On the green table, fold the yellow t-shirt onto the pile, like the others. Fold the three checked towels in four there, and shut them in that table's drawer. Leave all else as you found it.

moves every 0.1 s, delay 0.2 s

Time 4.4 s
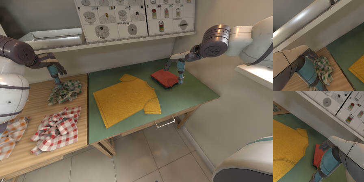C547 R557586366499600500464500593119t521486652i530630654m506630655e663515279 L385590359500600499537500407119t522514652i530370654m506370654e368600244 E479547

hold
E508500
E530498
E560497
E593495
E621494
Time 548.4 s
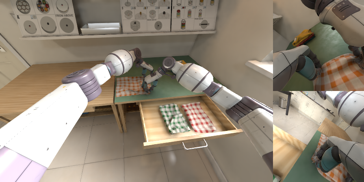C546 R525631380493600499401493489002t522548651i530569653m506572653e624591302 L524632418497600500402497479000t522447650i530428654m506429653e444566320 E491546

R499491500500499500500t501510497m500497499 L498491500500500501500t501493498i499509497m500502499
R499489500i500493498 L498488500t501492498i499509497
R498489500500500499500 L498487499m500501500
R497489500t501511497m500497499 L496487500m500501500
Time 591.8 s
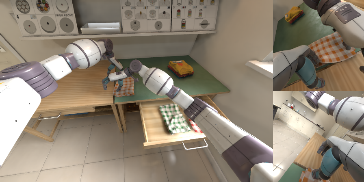C546 R453621373460592495409460490068t522513653i530602654m505602654e583607313 L451621411460591491411459480068t521486653i530398654m506398655e405554313 E491546

R492498499 L491499499
R492498499 L492499499e495495499
R493499499 L492499499e495494499
R494499499 L493498499e496498499
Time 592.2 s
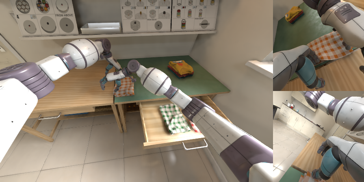C546 R449620373460592495409460490068t522513653i530602654m505602654e580607314 L447621411460591491411459480068t521486653i530398654m506398655e402554312 E491546

R496499500 L496499499
hold
hold
hold
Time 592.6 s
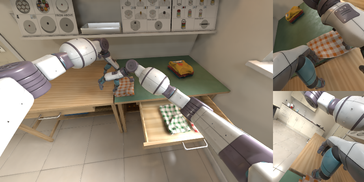C546 R447620373460592495409460490068t522513653i530602654m505602654e579607315 L444620410460591491411459480068t521486653i530398654m506398655e400553311 E491546

R499491499501500500500t500502500i500499500m500499500 L499491500500500499500t501499500i500501500m500501500
R499483499501500498500i500498500m500498500 L499484501501500498500t501497500i500502500m500502500
R501484499501500497500t500503500m501499500 L500486501501500497500m500501500
R504493500500500497500t500507500i500496500m501498500 L504493500501500496500t500492500i500504500m500502500
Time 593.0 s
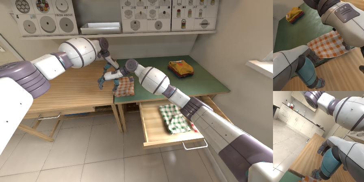C546 R446617372461592496409460490067t522514653i530602654m505602654e578606315 L444618410461592491410460480067t521486653i530398654m506398655e400553311 E491546

R511499503500500496500t500503500i500497500m500497500 L511498502501500495500t500498500i500503500m500503500
R518499505501500495500t500502500i500498500m500499500 L519500503501500495500t500498500i500502500m500501500
R527499506501500494500t500507500i500495500m500496500 L528500504501500495500t500494500i500505500m500504500
R534500506500500494500t500502500i500497500e522488501 L534499504501500495500t500498500i500503500
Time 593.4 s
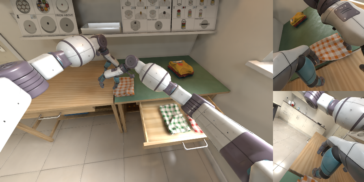C546 R450614373466594497407466490059t522519653i530598654m506599655e580602317 L447615411467594493408466480059t522481653i530402654m506401655e399552311 E491546

R537499507500500494500t500504500i500495500m500495500e524488500 L537500504501500495500t500496500i500505500m500505500
R537500508501500495500t499500500i500499500m500499500e523490499 L537500504501500495500i500502500m500501500e516502505
R536501508500500495500t500506500i500496500m500498500 L536501505501500495500t500493499i500505499m500502499e517502506
R535502507500500495500t500501500i500498500m500497500 L535502505502500495500t500499500i500502500m500503500e517504507
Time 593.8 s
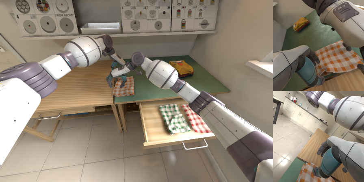C546 R465614376474597498404474489052t522522653i530594654m506595655e588598318 L462615413474596494406474479052t522478653i530406654m506405655e404555313 E491546

R533504506500500496500t500504500i500496500m500495500 L534505504501500496500t500497500i500504500m500505500e517506504
R531506506500500497500t500502500i500497500m500495500 L531506504501500497500i500503501e518505505
R527507506500500498500t500501500i500499500m499500500 L528507504501500498500t499500500i500500501m499500500
R522507505500500498500t500506499i500496499m500499499 L523508503501500498500t500494499i500503499m500501499
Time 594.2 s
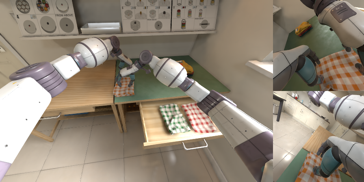C546 R480616379480598498403480490045t522525653i530590654m506591654e598595316 L477617415480598495404480479044t522474653i530410654m506409654e412556316 E491546

R516508503t500501500i500499500m500498500 L517509502t500499500i500501500m500502500
R512509503t500504500i500498500 L511510502t500495499i500505499
R508514502t500498501i500501501m500500501 L509513501t500502501i500500501m500500501
R506517502t500501500m500499500 L506516501m500501500
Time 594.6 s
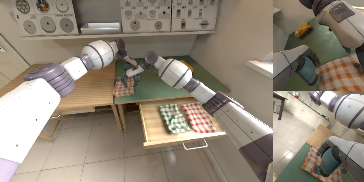C546 R489619381482598498402482490039t522529653i530588654m506589654e603595313 L487621416482598496404482479039t522471653i530412654m506411654e419559317 E491546

R504512501t500498500 L503511501i500498500
Rm500499500 L501504500m500501500
R500499500
hold
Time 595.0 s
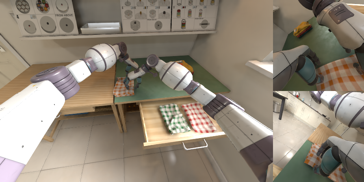C546 R491624381482598498402482490039t522529653i530588655m506588654e604597311 L489626416483598496404482479040t521473654i530412655m506412654e422561318 E491546

hold
hold
R500503500 L500503500
R499505500500499499500 L500506500
R499508500 L501508500
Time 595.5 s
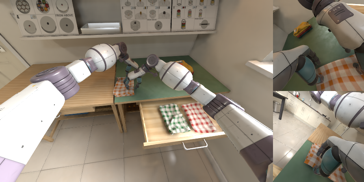C546 R491624381482598498402482490040t522528653i530588655m506588655e604597311 L489626416483598496404482479040t521473654i530412654m506412655e422561318 E491546

R499508500 L501508501
R500508499 L500508500
R500506500 L500507500500500499500
R500504500
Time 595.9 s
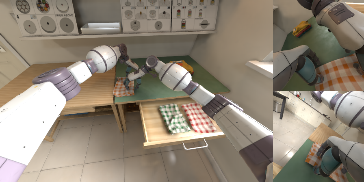C546 R491627381483599498402483489040t522528653i530588655m506588655e604598311 L489629416483598496404482479040t521473654i530412654m506412655e423563318 E491546

hold
hold
hold
R500501500 L500501500
